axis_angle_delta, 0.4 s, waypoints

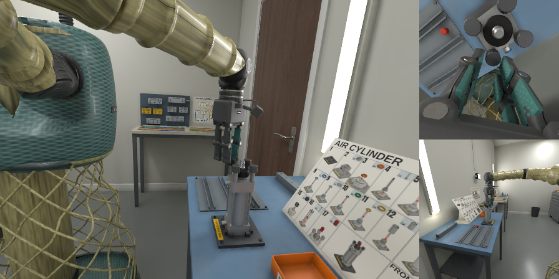R 603 -367 221, 0 0 -100, -77 -64 0, 26. Base. Camera 471 -862 376, 16 96 -22, 99 -15 6

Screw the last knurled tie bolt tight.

position: -0.6 -1.3 0.0; rotation: 0.00 0.00 1.00 45.6
base: 0.0 0.0 0.0
